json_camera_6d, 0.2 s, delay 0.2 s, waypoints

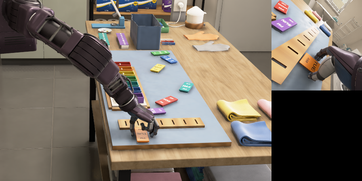R 23 141 1500, -5 91 41, 99 1 12, 48, tips 12 9 105, 20 69 105, 5 70 106, -9 34 55, -18 33 50. Base. Camera 773, 5 -91 -41
{"arm": {"position": [0.023, 0.141, 1.500], "rotation": [-0.103, -0.412, 0.905, 0.993, 0.005, 0.116], "gripper": 0.048, "thumb": [0.012, 0.009, 0.105], "index": [0.020, 0.069, 0.105], "middle": [0.005, 0.070, 0.106], "ring": [-0.009, 0.034, 0.055], "little": [-0.018, 0.033, 0.050]}, "base": [0.000, 0.000, 0.000]}

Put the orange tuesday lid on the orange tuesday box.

{"arm": {"position": [0.022, 0.143, 1.501], "rotation": [-0.103, -0.413, 0.905, 0.993, 0.005, 0.115], "gripper": 0.033, "thumb": [0.012, 0.019, 0.105], "index": [0.020, 0.060, 0.105], "middle": [0.005, 0.061, 0.105], "ring": [-0.009, 0.034, 0.055], "little": [-0.018, 0.033, 0.050]}, "base": [0.000, 0.000, 0.000]}
